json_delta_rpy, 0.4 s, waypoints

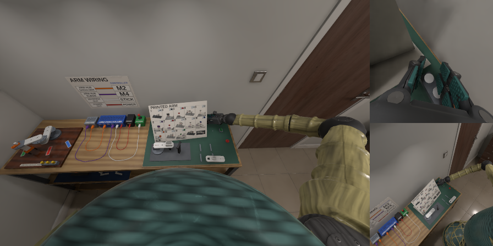R 812 -145 70, 50 62 -61, 78 -63 0, 36. Head 4 52. Camera 125 4 885, 61 4 -79, 7 -100 0

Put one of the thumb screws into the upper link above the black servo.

{"arm": {"position": {"x": 0.2, "y": -0.2, "z": -3.6}, "rotation": {"roll": 0.1, "pitch": 0.0, "yaw": 0.0}, "grip": 0.00}, "head": {"pan": 0.1, "tilt": 0.0}}
